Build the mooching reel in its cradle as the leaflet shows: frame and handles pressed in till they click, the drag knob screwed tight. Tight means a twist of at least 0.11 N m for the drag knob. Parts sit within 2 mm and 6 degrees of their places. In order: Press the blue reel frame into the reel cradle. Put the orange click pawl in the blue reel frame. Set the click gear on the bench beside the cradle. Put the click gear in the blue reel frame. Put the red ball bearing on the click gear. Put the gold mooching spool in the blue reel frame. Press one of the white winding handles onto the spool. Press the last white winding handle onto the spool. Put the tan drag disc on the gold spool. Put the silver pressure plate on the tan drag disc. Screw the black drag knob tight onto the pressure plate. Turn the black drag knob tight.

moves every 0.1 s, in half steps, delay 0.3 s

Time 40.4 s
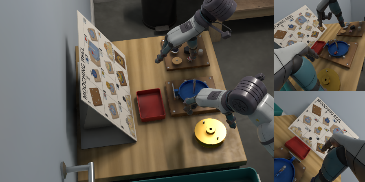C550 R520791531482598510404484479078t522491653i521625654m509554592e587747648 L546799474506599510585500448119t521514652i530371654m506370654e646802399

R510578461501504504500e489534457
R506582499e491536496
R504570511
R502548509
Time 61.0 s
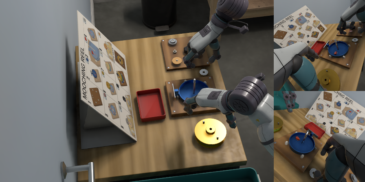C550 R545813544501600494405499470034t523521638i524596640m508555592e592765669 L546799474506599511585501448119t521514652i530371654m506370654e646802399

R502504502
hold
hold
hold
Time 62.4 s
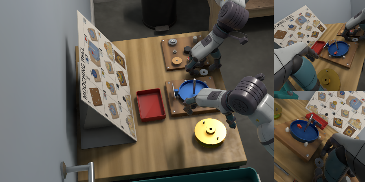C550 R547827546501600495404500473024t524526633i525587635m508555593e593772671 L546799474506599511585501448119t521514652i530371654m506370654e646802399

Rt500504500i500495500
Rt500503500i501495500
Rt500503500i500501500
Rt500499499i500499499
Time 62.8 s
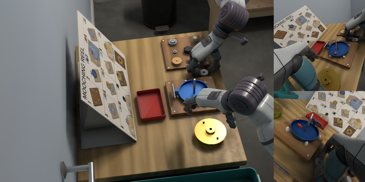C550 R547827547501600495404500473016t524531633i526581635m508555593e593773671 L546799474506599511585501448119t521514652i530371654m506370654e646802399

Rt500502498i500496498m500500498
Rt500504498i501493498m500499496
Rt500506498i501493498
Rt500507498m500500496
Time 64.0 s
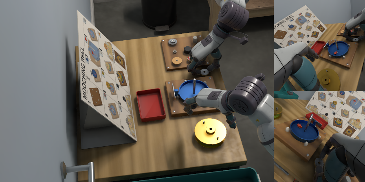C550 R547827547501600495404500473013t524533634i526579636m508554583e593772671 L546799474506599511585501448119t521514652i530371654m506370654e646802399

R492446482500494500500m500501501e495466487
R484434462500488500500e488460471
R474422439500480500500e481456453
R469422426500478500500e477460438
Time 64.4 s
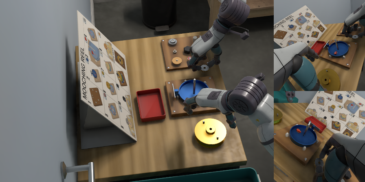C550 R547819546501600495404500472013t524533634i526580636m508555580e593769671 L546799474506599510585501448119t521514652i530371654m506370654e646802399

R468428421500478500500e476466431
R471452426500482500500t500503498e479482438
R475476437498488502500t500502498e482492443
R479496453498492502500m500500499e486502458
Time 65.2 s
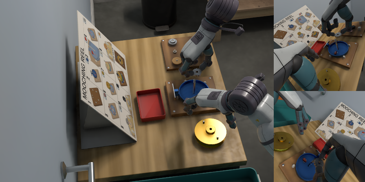C550 R537799521502600496413500451014t524533634i526580636m508555581e585758649 L546799474506599510585500448119t521514652i530371654m506370654e646802399

R499502496t501502498i501495498
Rm500500501
Rt500502498m500500502
R500500500500498500500
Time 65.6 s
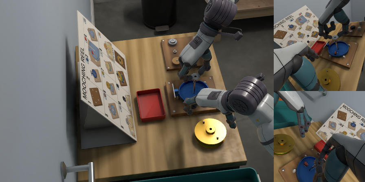C550 R535800517502600496413500451014t524533634i526579636m508555579e584758645 L546799474506599510585501448119t521514652i530371654m506370654e646802399

R500500500
hold
hold
R500502500
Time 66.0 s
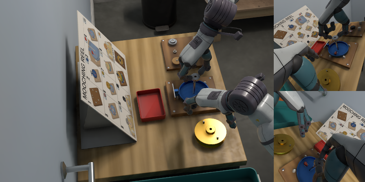C550 R535800517502600496413500450014t525533634i526580636m508555581e584759645 L546799474506599511585501448119t521514652i530371654m506370654e646802399

R498504500500502500500
R496508499
R497510497
R498512500
R500510500
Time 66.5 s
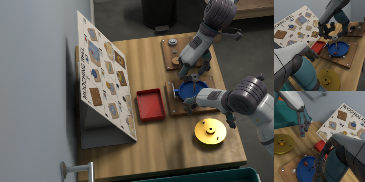C550 R535801517502600496413500451014t525533634i526580636m508555581e584759645 L546799474506599511585501448119t521514652i530371654m506370654e646802399

hold
R500502500
hold
hold
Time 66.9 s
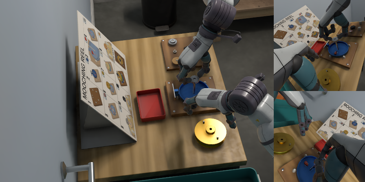C550 R535803517502600496413500451014t525533634i526580636m508555581e583760645 L546799474506599511585501448119t521514652i530371654m506370654e646802399

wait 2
R500520500
R500542500
R500560500m500500501e498528502
R500560500e499524504
R502550500
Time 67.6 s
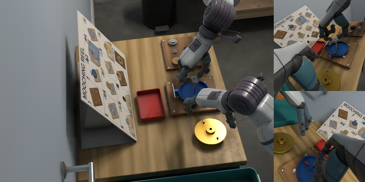C550 R535804517502600496413500451014t525533634i526580636m508555581e583761645 L546799474506599511585501448119t521514652i530371654m506370654e646802399

R500536500m500500499
R500528500
R500520500
hold
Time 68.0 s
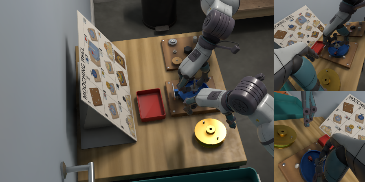C550 R535816517502600496413500451014t525533634i526580636m508555582e583767645 L546799474506599511585501448119t521514652i530371654m506370654e646802399

R500502500
hold
hold
hold
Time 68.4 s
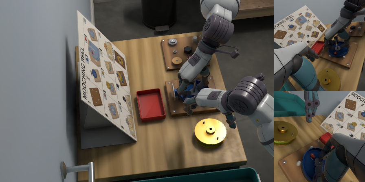C550 R535820517502600496413500451014t525533634i526580636m508555581e583770646 L546799474506599511585501448119t521514652i530371654m506370654e646802399

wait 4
Rt500501499i501496498
R500498500t500501500i500499500
Rt500499500i500501500
R500496500
R500488500t500498500i500502500
R500476500t500496500i499506500m500499505
R500460500t500493501i499508500m500499508
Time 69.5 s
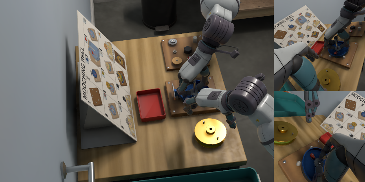C550 R535820517502600496413500451014t525533634i526580636m508555581e583770646 L546799474506599511585501448119t521514652i530371654m506370654e646802399

R500448502500504500500t500493501i499508499m500499509e502468500
R497442516500520500500t499496499i499505499m500500506e504454501
R495446532500538500500t499500499m500500504e505454503
R492464545500552500500e505462503
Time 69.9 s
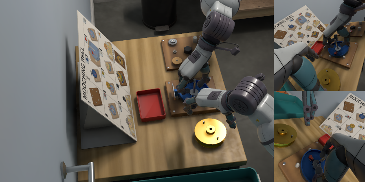C550 R535815517502600496413500451021t525529634i525586636m508554585e583768646 L546799474506599511585501448119t521514652i530371654m506370654e646802399

R491488553500562500500t500501500e504466499
R493504562502566500500m500500501
R497510571502568500500
R503516589502568500500
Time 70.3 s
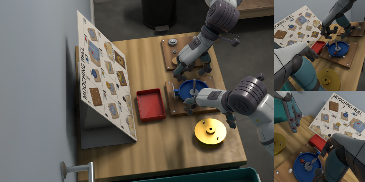C550 R534805523501600495404499473026t524525633i525590635m508554592e584759646 L546799474506599511585501448119t521514652i530371654m506370654e647802399

R509524602502566498500e509500533
R509528600502558498500e510500531
R508526586502550498500e512484529
R507520565504538499500e512466519
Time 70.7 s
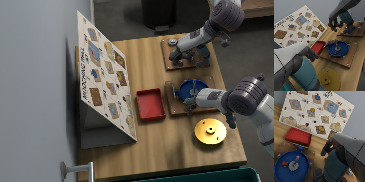C550 R533806537498600494402499521026t524526633i525590635m508554593e585756649 L546800474506599511585501448119t521514652i530371654m506370654e647802399

R508514549504528499500e510470512
R505510534502520498500e507474506
R503508523502514498500e505478503
R499504514502508500500e504482501
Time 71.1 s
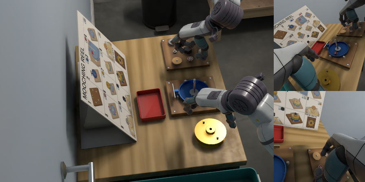C550 R535811557496600495417500556026t524526633i525590635m508554593e588752656 L546799474506599511585501448119t521514652i530371654m506370654e647802399

Re502492500
hold
hold
hold
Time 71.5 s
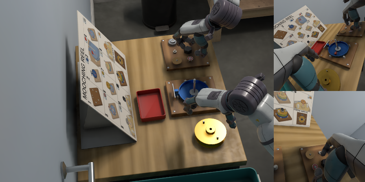C550 R535813561496600496423499563026t524526633i525590635m508554593e589749657 L546799474506599511585501448119t521514652i530371654m506370654e646802399

hold
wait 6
R502520498t500502500i500498500
R502540498500500498500t500505500i501495500
R500546498t500505500
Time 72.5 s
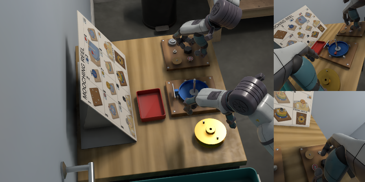C550 R535813561496600496423499563026t524526633i525590635m508554593e589749656 L546799474506599511585501448119t521514652i530371654m506370654e646802399

R498534500t500504500i501495500
R500524500i500495500
R502514500t500502500i500495500
R500506500t500502500i500495500
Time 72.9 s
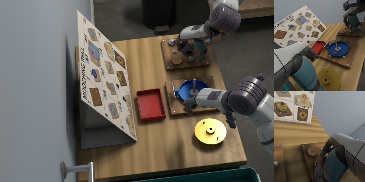C550 R536820561497600496423500563019t524530633i526586635m508554593e588753656 L546799474506599510585501448119t521514652i530371654m506370654e647802399

Rt500503500i501495500
Rt500503500i501495500
Rt500504500i501495500
Ri500495500
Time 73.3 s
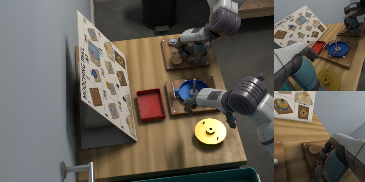C550 R536823561497600496423500563012t524534633i526579635m508554593e587755656 L546799474506599511585501448119t521514652i530371654m506370654e647802399

Rt500504499i500495500
Ri501495500
Rt500500499i500498499
Rt500503498i501496497m500500497
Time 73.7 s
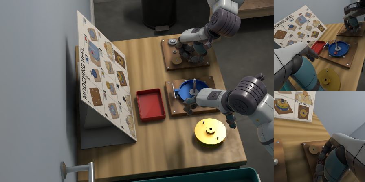C550 R535823561497600496423500563006t524537634i527574635m508554593e587755656 L546799474506599511585501448119t521514652i530371654m506370654e646802399

Rt500506497i501494496m500499496
Rm500500496
Rt500508498i501492497m500500496
Rt501508498m500500496
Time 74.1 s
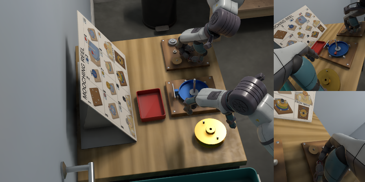C550 R535823561497600496423500563006t524537633i527573635m508554591e588755656 L546799474506599511585501448119t521514652i530371654m506370654e646802399

Rm500500496
Rm500500496
R500498500
R500492500t501507497i502492496m500500496
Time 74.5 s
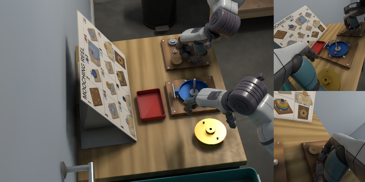C550 R535822561497600496423500563006t524537633i527573636m509554586e588755656 L546799474506599511585501448119t521514652i530371654m506370654e646802399

R500482500e502484498
R500468498500498500500e505474503
R502458492500492500500m500501498
R502454474500476500500
